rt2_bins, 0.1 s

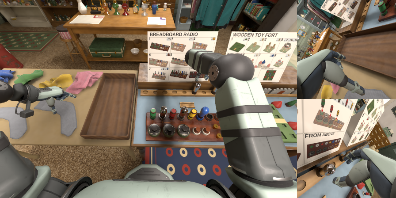R 642 -307 917, -1 0 -100, 33 -94 0, 52, tips 13 7 105, 20 71 106, 5 71 106, -8 34 55. L 402 388 974, 0 0 -100, -86 50 0, 61, tips 12 11 103, 13 -89 104, 5 -36 62, -9 -34 55. Base. Camera 128 14 1396, 59 0 -81, 2 -100 1

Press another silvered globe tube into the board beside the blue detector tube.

0 129 127 126 128 127 124 91 128 128 128 128 128 128 128 128 128 128 128 128 128 128 128 128 128 128 61 128 128 128 128 128 128 128 128 128 128 128 128 128 128 128
